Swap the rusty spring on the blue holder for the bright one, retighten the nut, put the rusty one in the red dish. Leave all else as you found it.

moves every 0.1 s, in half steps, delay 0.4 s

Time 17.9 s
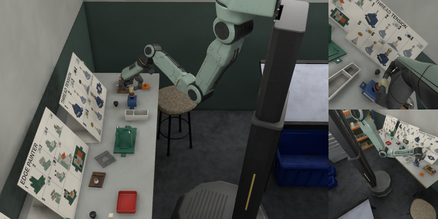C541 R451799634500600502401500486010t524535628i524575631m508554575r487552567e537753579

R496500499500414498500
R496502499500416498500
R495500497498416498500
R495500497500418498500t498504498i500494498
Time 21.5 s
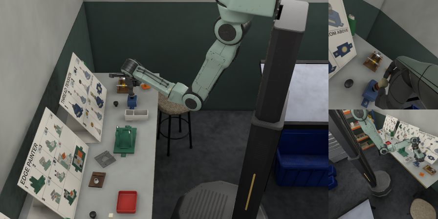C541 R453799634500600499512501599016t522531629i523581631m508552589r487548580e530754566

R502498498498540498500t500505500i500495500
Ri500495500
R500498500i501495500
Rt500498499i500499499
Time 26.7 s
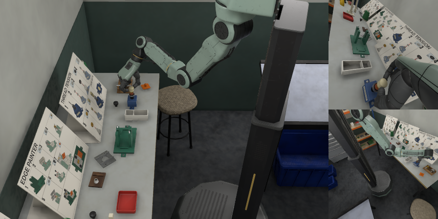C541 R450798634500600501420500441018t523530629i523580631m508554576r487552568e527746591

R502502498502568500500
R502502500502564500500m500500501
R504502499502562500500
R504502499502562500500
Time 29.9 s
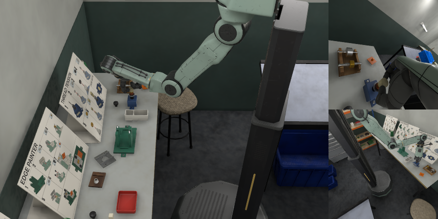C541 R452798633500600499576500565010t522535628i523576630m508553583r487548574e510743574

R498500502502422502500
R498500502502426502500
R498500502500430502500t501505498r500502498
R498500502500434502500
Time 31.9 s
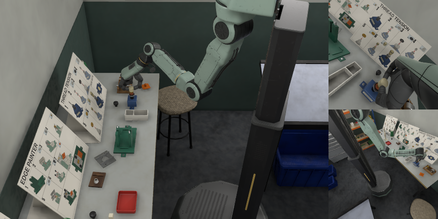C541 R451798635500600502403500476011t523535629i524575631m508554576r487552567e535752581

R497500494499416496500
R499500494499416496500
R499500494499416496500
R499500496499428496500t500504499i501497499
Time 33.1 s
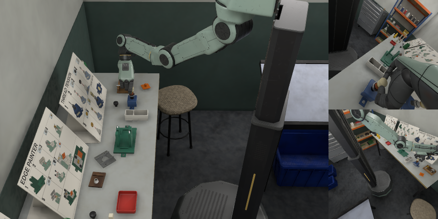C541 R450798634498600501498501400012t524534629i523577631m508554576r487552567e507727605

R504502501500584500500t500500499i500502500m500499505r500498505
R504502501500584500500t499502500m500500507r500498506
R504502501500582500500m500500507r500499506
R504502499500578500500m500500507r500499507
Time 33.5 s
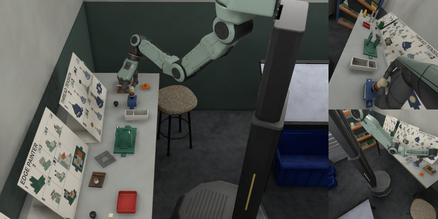C541 R450798634500600501439501421017t524530629i523579630m508554576r487552567e521741596

R504502499500576500500m500499506
R504502499502570500500m500499504r500499504
R504502497502566500500
R504502499502566500500
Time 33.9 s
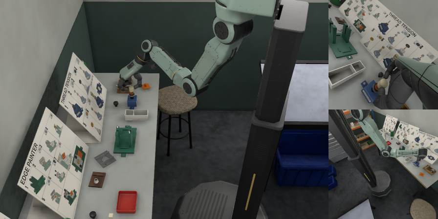C541 R451798635500600500404500473017t523531629i523581630m508553583r487550573e534751583

R504502499502562500500
R502502498502560498500
R502502498502560498500m500500501r500499501
R502502498502562500500
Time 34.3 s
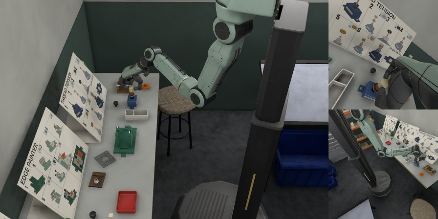C541 R451798635500600500404500527016t523531629i523581630m508552588r487549578e541756571

R502500498500562500500
R502500498500560498500r500500501
R502500500502564498500
R502502498502566498500
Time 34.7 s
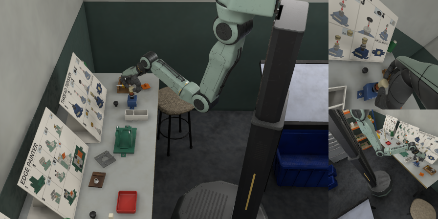C541 R452798635501600500426500568016t523532629i523581630m508552589r487549578e543757565

R502500498500568498500
R502500498500572498500
R500500498500576498500
R499500496499580496500
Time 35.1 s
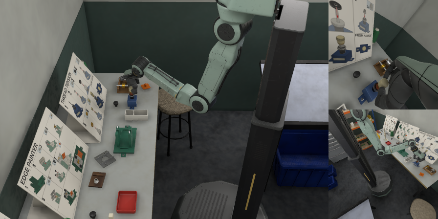C541 R452798634500600500466500594016t523532629i523581630m508552589r487548580e539757564

R499498496499582496500
R497498496500582498500
R500498498500580498500t500501500i500499500
R500498500499552496500t499504500i500496500
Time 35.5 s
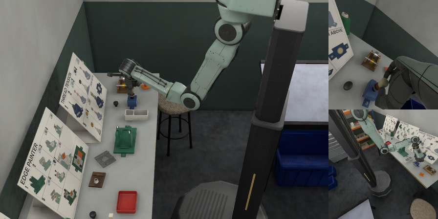C541 R453798634499600499521501598016t523532629i523581630m508552589r487548580e528753567

Rt499505500i500495500
R502498500498504498500i501495500
Rt500498500i500499500
Rt500500499i500498499m500500499r500500499
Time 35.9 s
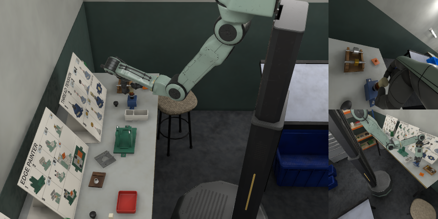C541 R452798633499600500574501567016t523532629i523581630m508552589r487548580e511745574

R500500500500500500500t501503498i501496498m500500497r500500496
Rt501505497m500500496
Ri501496498m500500496r500500496
R500498500500498500500t501506498i501494498m500500496r500500497
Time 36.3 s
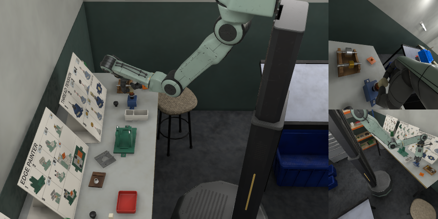C541 R452798633500600499580501560011t522534630i524577631m508552589r487548580e508742575

R500498500500472500500m500500496r500500497
R500498502500440500500m500500496r500500497
R500498502500424502500m500500496r500501497
R500500502502418502500m500500496r500501497
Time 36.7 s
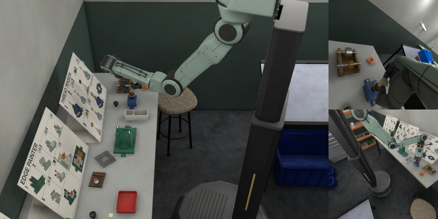C541 R452798633500600499580501560010t522535628i524577630m508552585r487548576e508742575

R501500504502418500500
R499500504500420500500m500501497r500501497
R498500502500424502500
R498500502500428502500
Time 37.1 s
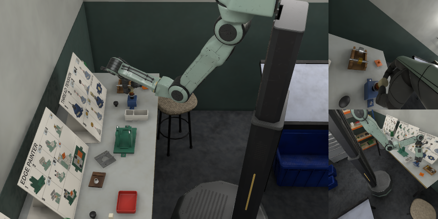C541 R453798633500600498551501586010t522535628i524576630m508552580r487549572e518749570

R498500502500432502500m500501499r500502499
R498500502500436502500
R496500501500438502500
R496500501500438502500
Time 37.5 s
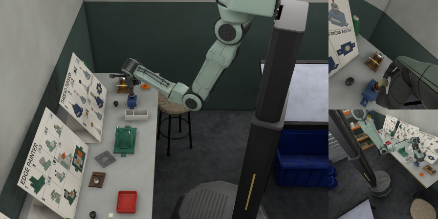C541 R453798634501600499492501600010t522535629i524576630m508553576r487550569e534755565

R496500501500440500500
R496500501500442500500
R496500501500440500500
R496500501500438500500
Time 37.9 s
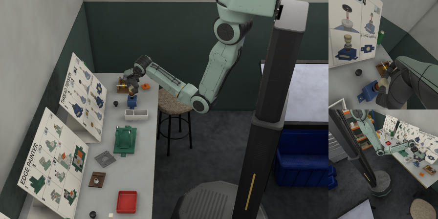C541 R452798634501600500444501583011t522535629i524576630m508554576r487552568e542757564

R496500499498438500500
R496500499498436500500
R496500499500432498500
R495500497500428498500
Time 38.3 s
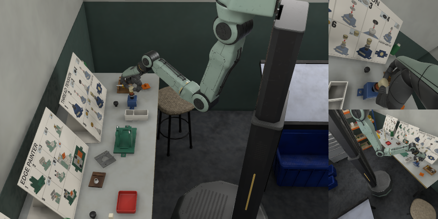C541 R452798635501600501413500549011t522535629i524576630m508554576r487552568e543757567

R495500497498424498500
R495500497498422498500
R495500497498418498500
R497500494497416496500
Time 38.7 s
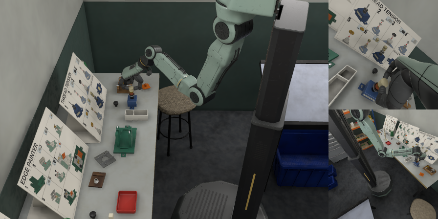C541 R451798635500600502400500501011t522535629i524576630m508554576r487552568e539754576

R497500494499416496500
R497500494499416496500
R499500494499418496500
R499500494499418496500
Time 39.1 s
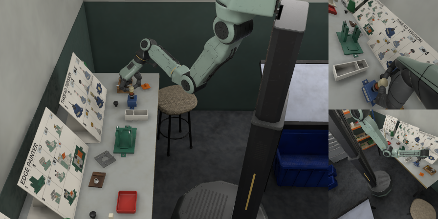C541 R451798635498600502417500444011t523535629i524575630m508554576r487552568e529747589

R501500494499416496500
R501498494499434496500t500503499i500497499
R501498496499470496500t500499500i500499500
R502498498499512496500i500501500
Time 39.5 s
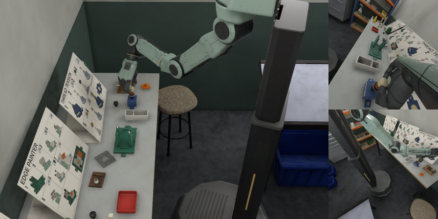C541 R450798634498600501468500405011t523535629i524575630m508554576r487552568e514734601

R500498500499552496500t499499500
R502500502502576498500t499499500i500501500
R504502499500582498500t500499500i500501500
R504502499500582498500t501497500i500503500
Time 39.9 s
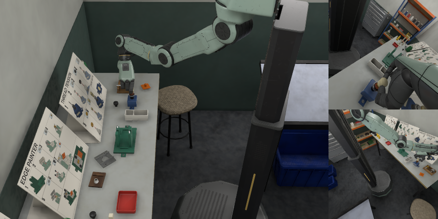C541 R450798633498600500512500401011t524535629i524576630m508554576r487552568e504723606

R504502501500584500500t501497500
R504502499500586500500t501497499
R504502499500584500500t499500500i499501500m500499504r500499503
R504502501500582500500i499501500m500498508r500498506
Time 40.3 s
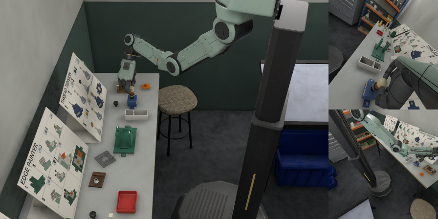C541 R450798634499600501463501407014t523533629i524577631m508554576r487552568e515735601

R504502501500580500500t499502500m500498509r500497508
R504502499500578500500m500500507r500498507
R504502499500574500500m500500505r500499505
R504502497502570500500
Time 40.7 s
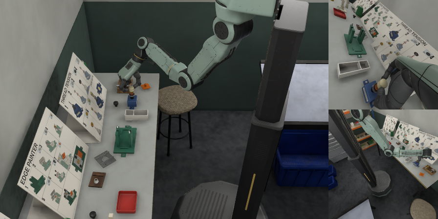C541 R450798634500600501414501448018t524530628i524580631m508554576r487552568e529747589

R504504497502566500500
R504504497502564500500t499501500
R504502499502562498500
R504502499502560498500
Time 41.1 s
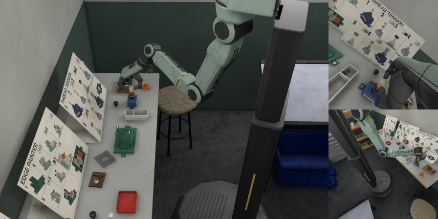C541 R451798635500600500400500505016t523531629i523581631m508552586r487549577e538754576

R502502500502560500500m500500501r500500501
R504502497502562500500
R504502497500560498500t501500500
R502502498500562498500
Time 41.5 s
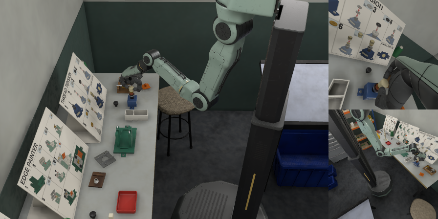C541 R452798635500600500415500552016t522532629i523581631m508552588r487549578e543757567

R502502498502566498500
R502500498502568498500m500500501
R502500498500570498500r500500501
R502500498499572496500
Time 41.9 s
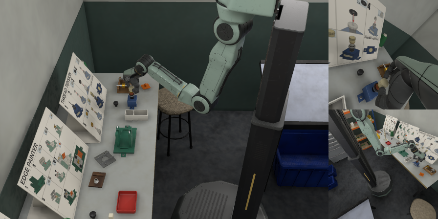C541 R452798634500600499447500585015t522532629i523581631m508552588r487549579e542757564

R500500498499576496500
R499500496500580498500
R499500496500582498500
R500498498499584496500
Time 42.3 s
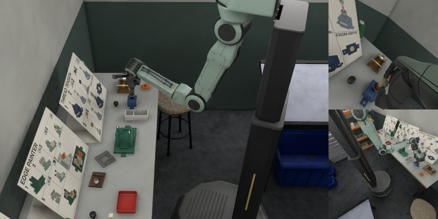C541 R452798634499600499496501600015t523532629i523581631m508552589r487549579e534755565

R500498498499574496500t499502500i500498500
R502498498499542496500t500505500i501495500
R502498500
R502498500498502498500i500499500
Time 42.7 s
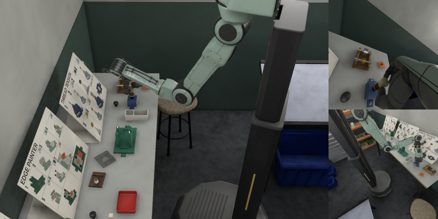C541 R452798633499600500553501584015t523532629i523581631m508552589r487549580e518749570

R500498500500502500500t500499499i500499499
Rt500501498i500497498m500500498r500500498
R500500500t500504497i501494497m500500496r500500496
hold
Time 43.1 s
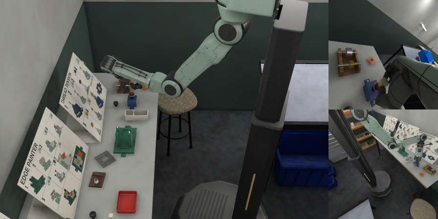C541 R452798633500600500579500561011t522535629i523578631m508552589r487549580e509743575

Rt501505499i501494498m500500496r500500496
Rm500500496r500500497
Rm500500496r500500497
R500498500m500500496r500500497
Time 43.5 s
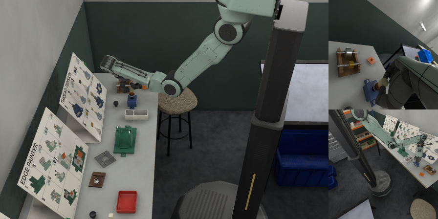C541 R452798633500600500580500560011t522535628i523577630m508552587r487549578e508742575

Ri501494498m500500496r500501497
R500498500
Rt500505498m500501497r500501497
hold
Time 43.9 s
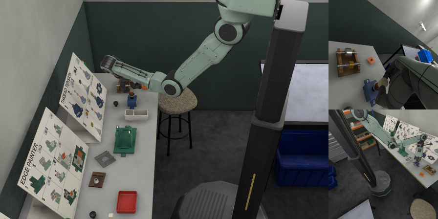C541 R452798633500600500580500560010t523535628i523577630m508552582r487549574e508742575

hold
R500498500500478500500m500501498r500501498
R500498502500446500500
R500498502500426500500
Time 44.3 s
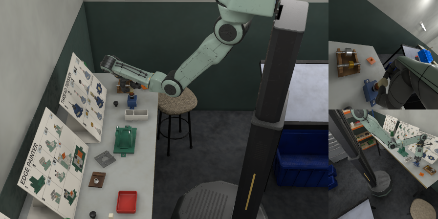C541 R452798633500600500580500560010t523535628i523576631m508552578r487550570e509743575

R500498502500418500500
R501500504500418502500
R499500504500420502500
R498498502500422502500
